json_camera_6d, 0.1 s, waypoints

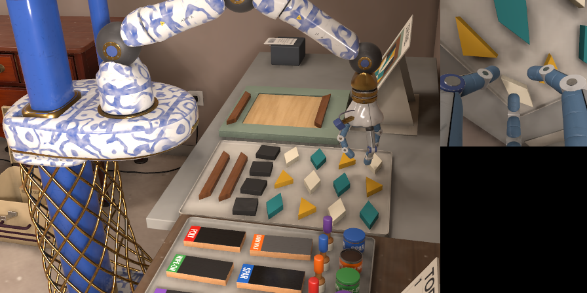R 357 19 1484, 9 88 46, -14 -44 88, 41, tips 0 -29 147, 25 15 147, -25 15 147. Base. Camera 1594, -7 -88 -46
{"arm": {"position": [0.357, 0.019, 1.484], "rotation": [-0.985, 0.145, -0.089, -0.145, -0.443, 0.885], "gripper": 0.041, "thumb": [0.000, -0.029, 0.147], "index": [0.025, 0.015, 0.147], "middle": [-0.025, 0.015, 0.147]}, "base": [0.000, 0.000, 0.000]}

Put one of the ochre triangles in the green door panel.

{"arm": {"position": [0.370, 0.067, 1.430], "rotation": [-0.943, 0.212, -0.255, -0.323, -0.414, 0.851], "gripper": 0.041, "thumb": [0.000, -0.029, 0.147], "index": [0.025, 0.015, 0.147], "middle": [-0.025, 0.014, 0.147]}, "base": [0.001, 0.000, -0.001]}
